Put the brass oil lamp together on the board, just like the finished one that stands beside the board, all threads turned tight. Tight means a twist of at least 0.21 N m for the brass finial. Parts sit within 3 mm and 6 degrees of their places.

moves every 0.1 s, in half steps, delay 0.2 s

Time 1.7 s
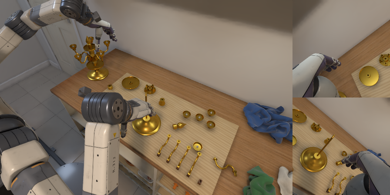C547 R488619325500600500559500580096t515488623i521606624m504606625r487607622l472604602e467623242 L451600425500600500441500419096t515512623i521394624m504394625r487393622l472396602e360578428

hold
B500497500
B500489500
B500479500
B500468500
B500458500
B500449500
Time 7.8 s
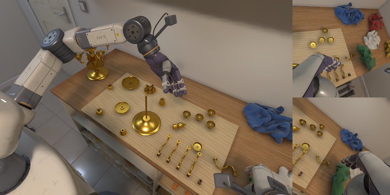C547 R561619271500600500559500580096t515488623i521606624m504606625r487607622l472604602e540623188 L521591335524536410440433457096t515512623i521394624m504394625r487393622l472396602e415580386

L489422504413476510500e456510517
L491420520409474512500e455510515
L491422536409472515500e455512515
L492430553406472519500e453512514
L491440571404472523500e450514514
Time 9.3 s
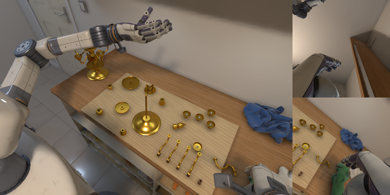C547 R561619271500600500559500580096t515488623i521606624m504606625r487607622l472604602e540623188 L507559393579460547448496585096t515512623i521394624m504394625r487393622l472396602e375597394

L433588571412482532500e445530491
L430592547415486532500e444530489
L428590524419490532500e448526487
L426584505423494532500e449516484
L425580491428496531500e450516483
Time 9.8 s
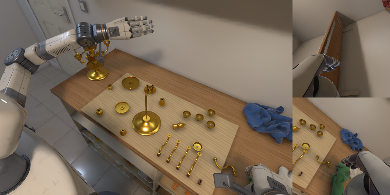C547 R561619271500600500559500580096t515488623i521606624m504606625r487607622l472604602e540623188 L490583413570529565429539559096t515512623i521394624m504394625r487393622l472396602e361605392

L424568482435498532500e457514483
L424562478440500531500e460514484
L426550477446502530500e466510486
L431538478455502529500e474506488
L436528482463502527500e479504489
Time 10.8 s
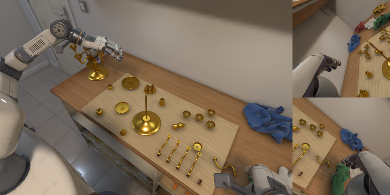C547 R561619271500600500559500580096t515488623i521606624m504606625r487607622l472604602e540623188 L452610402536593505408534522096t515512623i521394624m504394625r487393622l472396602e344610385

L473502493487504510500
L478502494491504508500
L486500497494502506500
L492500498
hold
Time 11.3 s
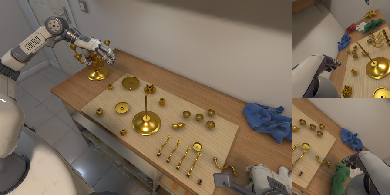C547 R561619271500600500559500580096t515488623i521606624m504606625r487607622l472604602e540623188 L445611400528596494407529522096t515512623i521394624m504394625r487393622l472396602e343609384

hold
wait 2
R499500503500498500500
R499502505500496500500
R496504509501492502500
R495508515502488503500e504506507
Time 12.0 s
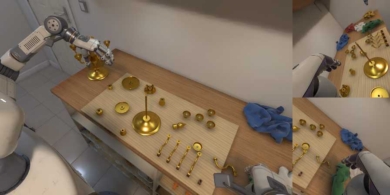C547 R560619271500600500559500581096t515488623i521606624m504606625r487607622l472604602e540623188 L444611400527596494406528521096t515512623i521394624m504394625r487393622l472396602e343609384

R491510520502482503500e506506510
R489510525502480503500e508508509
R489510528503476505500e508506509
R486512532503472505500e510504513
R484512535506470506500e509506511
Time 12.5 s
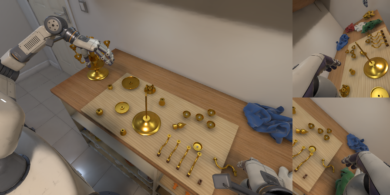C547 R558621276497600501547500588096t515488623i521606624m504606625r487607622l472604602e541624191 L445611400527596494406528521096t515512623i521394624m504394625r487393622l472396602e343609384

R481512539508468505500e510506513
R479512543508466505500e513504518
R477512544510464506500e513504522
R476512545512464504500e512504521
R476510545513464506500e512504516
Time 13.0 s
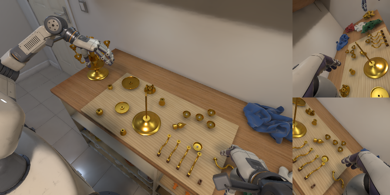C547 R553624287491599505517496598096t515488623i521606624m504606625r487607622l472604602e545625195 L445611400527596494406528521096t515512623i521394624m504394625r487393622l472396602e343609384

R476508545515466505500e513500522
R477508547516466507500e513502518
R477508547517468506500e513500522
R477506547519470505500e512498521
R480504545518472503500e513496522
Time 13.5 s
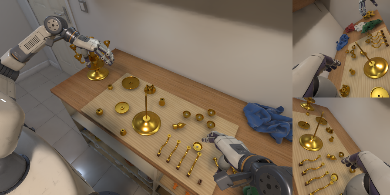C547 R547626298484598513489486598096t515488623i521606624m504606625r487607622l472604602e548624200 L444611400527596494406528521096t515512623i521394624m504394625r487393622l472396602e343609384

R482504544518474503500e513498522
R485504541519478505500e511494519
R489504539519480505500e509490511
R492504537518484503500e509488511
R495504535520486502500e508488514
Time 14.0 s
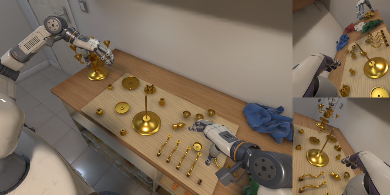C547 R542627310477594524468470590096t515488623i521606624m504606625r487607622l472604602e551622205 L445611400527596494406528521096t515512623i521394624m504394625r487393622l472396602e343609384

R496504533517490501500e507488512
R501504529517492501500e506486510
R505504527514494501500e506484506
R506506526514496501500e505484504
R507506524513498499500e504490507
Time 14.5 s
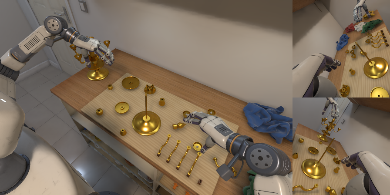C547 R541628318472590535459456580096t515488623i521606624m504606625r487607622l472604602e553619207 L445611400527596494406528521096t515512623i521394624m504394625r487393622l472396602e343609384

R509506518511500498500e503492505
R509504515509500499500e503492505
R510504513509502499500e502490503
R507504512506502499500e502492503
R508504509504502500500e502494503
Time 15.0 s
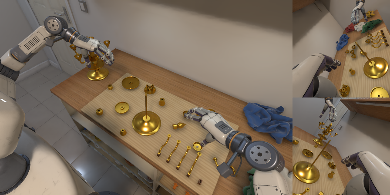C547 R543629324472586543458449575096t515488623i521606624m504606625r487607622l472604602e554617209 L444611400527596494406528521096t515512623i521394624m504394625r487393622l472396602e343609384

R504502507504500500500e502492503
R505502504e501496502
hold
hold
hold
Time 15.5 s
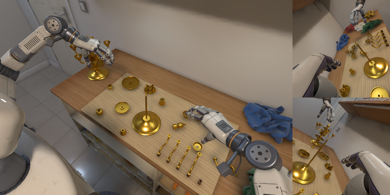C547 R545630326473584546458446573096t515488623i521606624m504606625r487607622l472604602e554616209 L445611400527596494406528521096t515512623i521394624m504394625r487393622l472396602e343609384

hold
hold
R498500501
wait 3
Lm500501500
Li498500500m500515500r500508501l500501501
Li496500500m500547485r500538496l502520507
Li495500500m501554465r502562471l505552498
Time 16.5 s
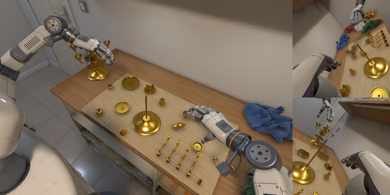C547 R544630326473584546458446573096t515488623i521606624m504606625r487607622l472604602e554616209 L445611400527596494406528521096t515512623i521394624m504399625r488395622l472396602e343609384

Lm502539454r502551451l507561471
Li498500500m502515466r503523453l505538452
Ll502511465
Ll500499484
Lr500500498
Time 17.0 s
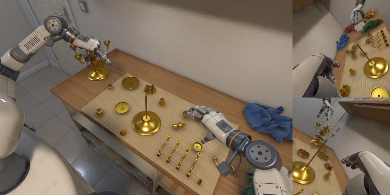C547 R544630326473584546458446573096t515488623i521606624m504606625r487607622l472604602e554616209 L444611400527596494406528521072t515512623i515395624m506456575r490460569l479462565e343609384

L497510499497498502500t500489501i500511501r500500499
R500500500499502498500 L495530499493496504500i500511502l500500499
L489556497486494508500t500493501
L482580497481490511500t500497501i500504501
L479594496478486513500t500491501i500511501m500500498r500500498l501500498
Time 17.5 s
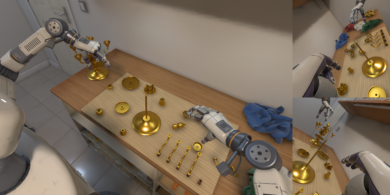C547 R544630326474585546458447574096t515488623i521606624m504606625r487607622l472604602e554616209 L443617399525596490405526518056t515502624i515405626m506456574r490460566l478461560e341611383

L478602494474486515500t500496500i500503500m500501500r500500499l501500499
L476602496473486514500t500488500i500510500m500500498r500500498l500499498
L476606496474486515500t500504499i500494499m500500501r500500501l500500501
L476604496476486514500
L476606496476486514500
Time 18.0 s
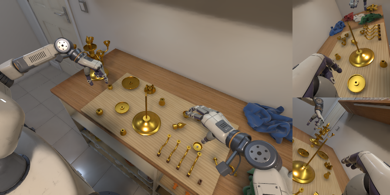C547 R544630326474585546458447574096t515488623i521606624m504606625r487607622l472604602e554616209 L437643398515594471401516501042t515493625i515414626m506456573r490460565l479461558e335615378

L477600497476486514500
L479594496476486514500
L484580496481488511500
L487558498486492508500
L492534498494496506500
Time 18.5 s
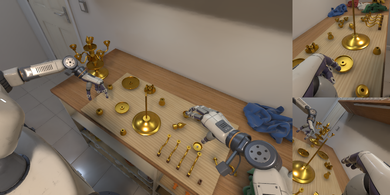C547 R544630326474585546458447574096t515488623i521606624m504606625r487607622l472604602e554616209 L431669396508587452401502487053t515500624i515407625m506456574r490460566l479461560e333619376

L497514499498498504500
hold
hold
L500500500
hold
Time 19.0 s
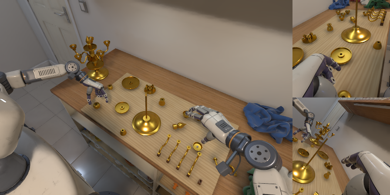C547 R544630326474585546458447574096t515488623i521606624m504606625r487607622l472604602e554616209 L430672396507586450401500485053t515500624i515407625m506456574r490460566l479461560e334620376

L498500501500496500500
L494498501500490500500
R500500500503500501500 L488498503500480500500
L483498503502472499500
R499500498500500500500 L480498505502466499500
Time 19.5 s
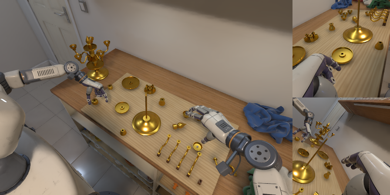C547 R544630326474585547459447574096t515488623i521606624m504606625r487607622l472604602e554616209 L429671396511587451402500478053t515500624i515407625m506456574r490460566l479461560e331619375

L479498503500464500500
L479500503501462502500
L480500505501462502500
L480500505500462500500
L479498503500464500500
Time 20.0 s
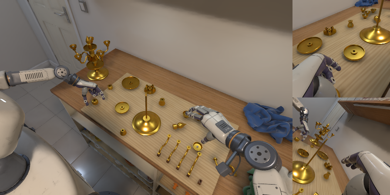C547 R544630326474584547459447574096t515488623i521606624m504606625r487607622l472604602e554616209 L425671397525587458414500449053t515500624i515407625m506456574r490460566l479461560e322612367

L479498503501464502500
L479498503501464502500
L481500504500462500500
L481500504500462500500e483482475
L480498502501462502500e486486476
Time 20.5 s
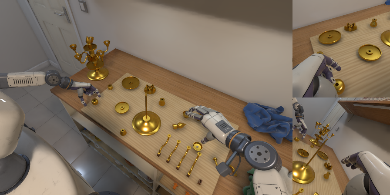C547 R544630326474584547459447574096t515488623i521606624m504606625r487607622l472604602e554616209 L420671399537587468435499424053t515500624i515407625m506456574r490460566l479461560e316604359

L480496502501462502500
L480498502500462500500
L481500504500464500500
L481500504501464502500
L483498503501466502500
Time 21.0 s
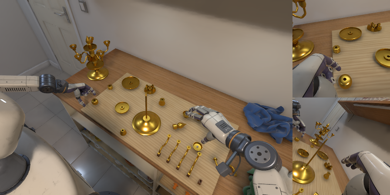C547 R544630326474584547459447574096t515488623i521606624m504606625r487607622l472604602e554616209 L415670400544588482463499407053t515500624i515407625m506456574r490460566l479461560e313601354

L486498504502470499500
L489498504502478499500
L494500501500486500500
L498500501
hold
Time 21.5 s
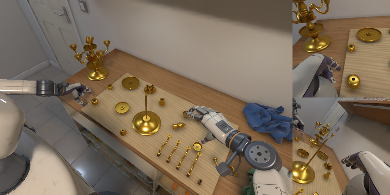C547 R544630326474584547459447574096t515488623i521606624m504606625r487607622l472604602e554616209 L412670401547588493485500401053t515500624i515407625m506456574r490460566l479461560e312601352

hold
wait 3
L498500501
hold
hold
hold
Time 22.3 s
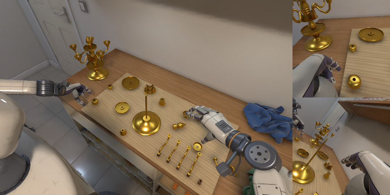C547 R544630326474585547459447574096t515488623i521606624m504606625r487607622l472604602e554616209 L412670401547588493486500401053t515500624i515407625m506456574r490460566l479461560e312601352

R499500503 L499502498500494500500
L496502498500486500500
L496500498500476500500
L495498499500472500500
L495498496500470500500
L493500497500472500500
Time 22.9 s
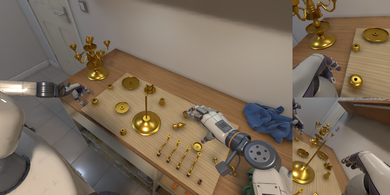C547 R544630326474585547459447574096t515488623i521606624m504606625r487607622l472604602e554616209 L411670401547588499498500400053t515500624i515407625m506456574r490460566l479461560e313602353

L496502498501478502500
L497502499499486503500
L500500500498492501500
L500500500
hold
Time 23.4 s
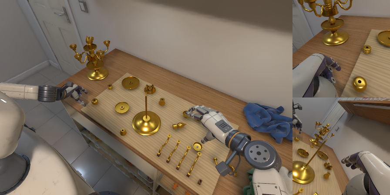C547 R544630326474585547459447574096t515488623i521606624m504606625r487607622l472604602e554616209 L410670401546588508517500401053t515500624i515407625m506456574r490460566l479461560e314604356

hold
R501502502 L498504501501502497500
R501502502500498500500 L497508502502504496500
L495508503502504496500
L498506504500504496500
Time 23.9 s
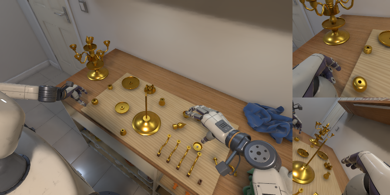C547 R544630327474585547458447573096t515488623i521606624m504606625r487607622l472604602e554616209 L410671401548588508516500401053t515500624i515407625m506456574r490460566l479461560e314604355

L498504501
hold
hold
hold
L515504502t500494500i500505500
L529508506
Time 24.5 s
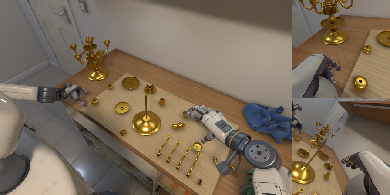C547 R544630327474585546458447573096t515488623i521606624m504606625r487607622l472604602e554616209 L409672401549587507515500401053t515500624i515407625m506456574r490460566l479461560e313603354

L539514507502500499500t500494500i500505500
L537518508t500495500i500505500
L531524505t500495500i500505500
L523526503t500495500i500505500
L517526501t500496500i500505500
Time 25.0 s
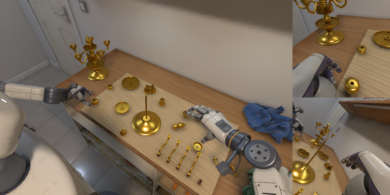C547 R544630327474585546458447573096t515488623i521606624m504606625r487607622l472604602e554616209 L417675403550586508515500401041t515492624i515414625m506456574r490460566l479461560e319609363

L513522502t500496500i500505500
Lt500497500i500505500
L503504501t500497500i500505500
Lt500496500i500505500
Lt500496500i500505500
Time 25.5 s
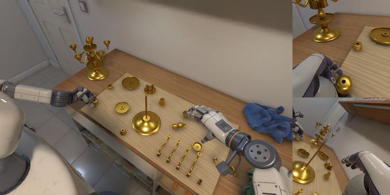C547 R544630327474585546458447573096t515488623i521606624m504606625r487607622l472604602e554616210 L420680403550586508515500401031t515486624i515422625m506456574r490460566l479461560e322612366

L500500500t500496500i500505500
Lt500496500i500505500
Lt500496500i499500500
Lt500496500i500499500
Lt500496500
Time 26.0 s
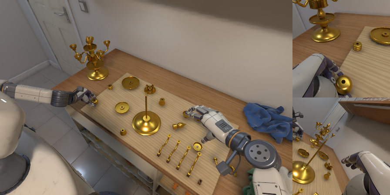C547 R544630327474585546458447573096t515488623i521606624m504606625r487607622l472604602e554616210 L420680403550586508515500401023t515480624i515428626m506456574r490460566l479461560e322612366

Lt500498499i500505499
Lt501493499i501511498m500500498r500500498l500500498
Lt501487497i502516496m500500497r500500497
Lt501485497i502516496m500500497r500500497l501500497
Lm500500497r500500497
Lt501485497m500500497r500500497l501499497
Lm500500497r500500497
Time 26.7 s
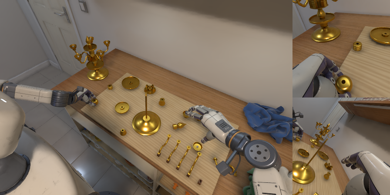C547 R544630327474585546458447573096t515488623i521606624m504606625r487607622l472604602e554616209 L420680403550586508515500401019t515477624i515429625m507456571r490460562l479461557e322613366

Lm500500497r500500497l500500498
Lm500500497r500500497l500500498
L500496500
L502476499m500500497r499499498l500499498
L507454496500502500500
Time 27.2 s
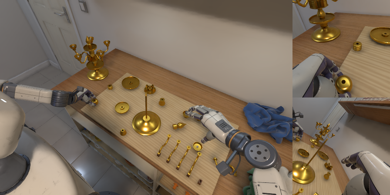C547 R544630327474585546458447573096t515488623i521606624m504606625r487607622l472604602e554616209 L420680403550586508515500401019t515477624i515429625m507456566r491460558l479460553e322612366

L531436486500510500500
L556428473500518500500m500499499r500498499l500499499
L574426468500522500500
L579426464500524500500
L581428463500524500500e553508550
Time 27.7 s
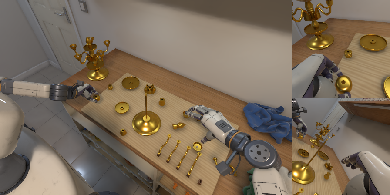C547 R544630327474585546458447573096t515488623i521606624m504606625r487607622l472604602e554616210 L430665399550586503505500400020t514477624i515429625m507455563r490458556l478459551e325613369

L579428464500524500500e561502552
L579428464500524500500e564498553
L579428464500526500500
R500500500 L580428466500524500500
L580428466500524500500
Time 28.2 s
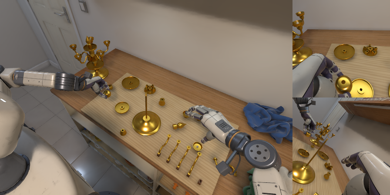C547 R544630327474585546458447573096t515488623i521606624m504606625r487607622l472604602e554616209 L451647389549587492483500401020t514477624i515429625m507455563r490458556l478459551e341614382

L581428463500524500500
L579428464502524499500
L581426463501524497500e588468531
L581428463499524498500t503484496r500499500e588462522
L583432464500526500500
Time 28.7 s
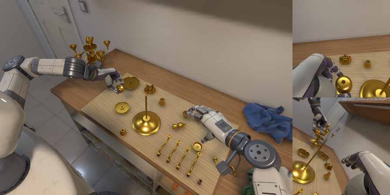C547 R544630327474585546458447573096t515488623i521606624m504606625r487607622l472604602e554616209 L471628380546587482462501407020t514477624i515429625m507455563r490458556l478459551e363609393

L585442463500526500500
L589464461499524498500
L582492462499520498500
L558512472500514500500
L535518484502508499500
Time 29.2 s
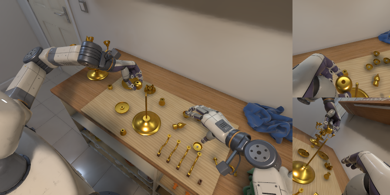C547 R544630327474585546458447573096t515488623i521606624m504606625r487607622l472604602e554616210 L493617370541587472444500417020t515477624i515429625m507455563r490457556l478459551e387604396

L513514495501504497500
hold
hold
hold
hold
